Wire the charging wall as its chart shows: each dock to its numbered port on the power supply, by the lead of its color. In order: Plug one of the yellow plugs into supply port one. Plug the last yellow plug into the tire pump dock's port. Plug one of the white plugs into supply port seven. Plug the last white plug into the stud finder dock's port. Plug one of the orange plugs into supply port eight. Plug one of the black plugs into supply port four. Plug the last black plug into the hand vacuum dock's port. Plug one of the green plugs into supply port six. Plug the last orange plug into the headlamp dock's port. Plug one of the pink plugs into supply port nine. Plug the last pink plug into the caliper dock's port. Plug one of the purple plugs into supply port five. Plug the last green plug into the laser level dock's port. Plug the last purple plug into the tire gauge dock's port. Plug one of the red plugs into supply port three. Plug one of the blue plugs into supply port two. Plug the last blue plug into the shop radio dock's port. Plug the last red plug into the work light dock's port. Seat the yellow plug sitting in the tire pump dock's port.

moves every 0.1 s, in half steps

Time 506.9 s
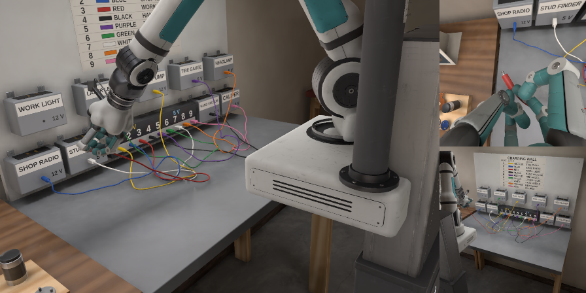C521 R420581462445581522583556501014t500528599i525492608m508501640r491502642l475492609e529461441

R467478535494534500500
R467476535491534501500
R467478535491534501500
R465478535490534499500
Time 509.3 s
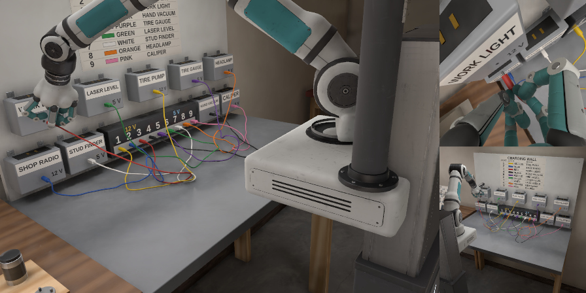C521 R381574497463587531567549444014t500528600i525492608m508501640r491502642l475492609e497484454

hold
hold
hold
hold
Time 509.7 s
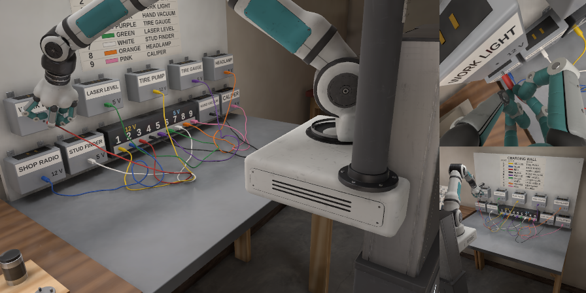C521 R381574497463587531567549444014t500528599i525492608m508501640r491502642l475492609e497484454

hold
hold
hold
hold
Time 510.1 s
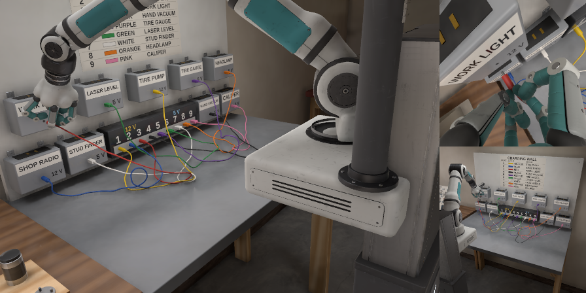C521 R381574497463587531567549444014t500528600i525492608m508501640r491502642l475492609e497484454

hold
hold
hold
hold
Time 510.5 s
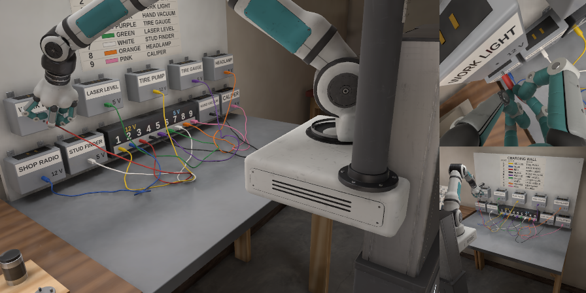C521 R381574497463587531567549444014t500528599i525492608m508501640r491502642l475492609e497484454

hold
hold
hold
hold
hold
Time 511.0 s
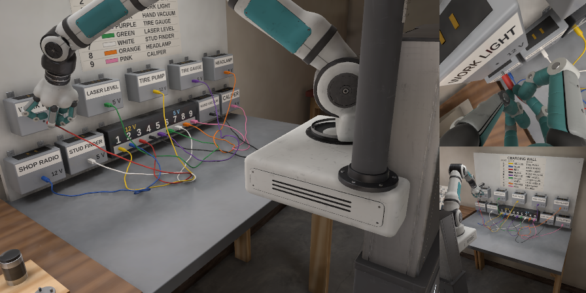C521 R381574497463587531567549444014t500528599i525492608m508501640r491502642l475492609e497484454

hold
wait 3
R497494503501504503500
R491494509501508503500
R491496509
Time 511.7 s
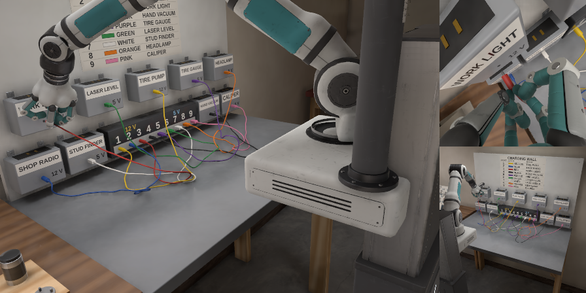C521 R379573498463587533565550442014t500528600i525492608m508501640r491502642l475492609e496485454

R495498509502502501500
R496494507
R498496506
R499498504
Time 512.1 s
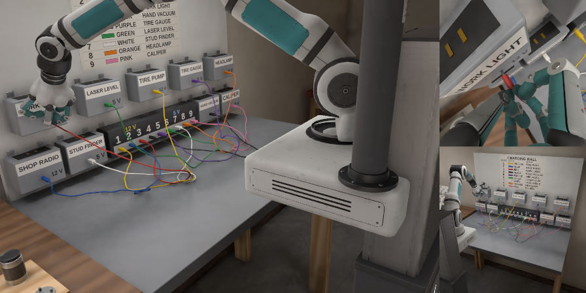C521 R378573500463586534564550442014t500528599i525492608m508501640r491502642l475492609e495487454

R499498504
R499496504
R498496506
R498496506
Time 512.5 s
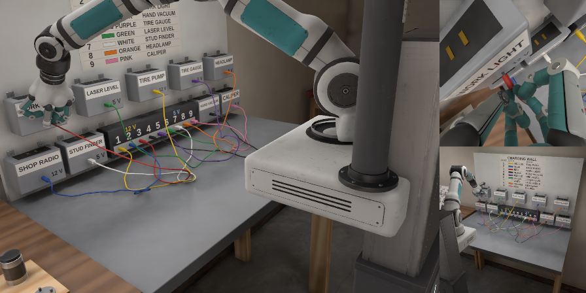C521 R377573500463587534564550442014t500528599i525492608m508502640r491503643l475492609e494488455

R496494507
R496494507
hold
R498496506
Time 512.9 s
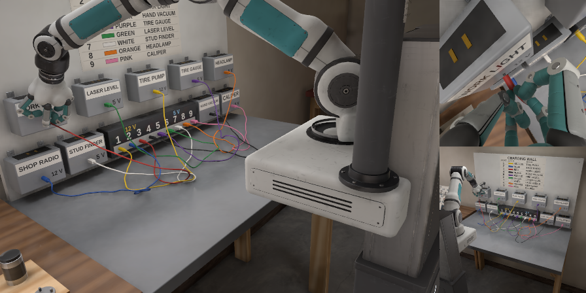C521 R376573501463587534564550442015t500528600i525492608m508503641r491504643l475492609e494488455

hold
hold
hold
R497496508
R496494511
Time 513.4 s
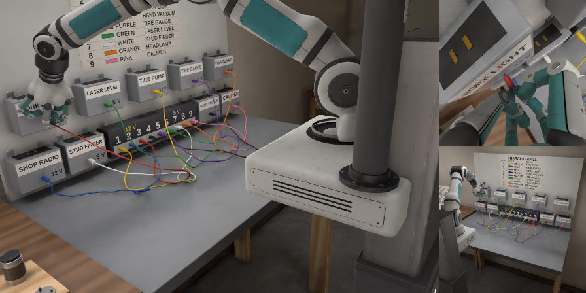C521 R376573501463587534565550442015t500528599i525492608m508504641r491505644l475492609e493489455

R494492511
R493492508499502502500
R493494508
R493496508
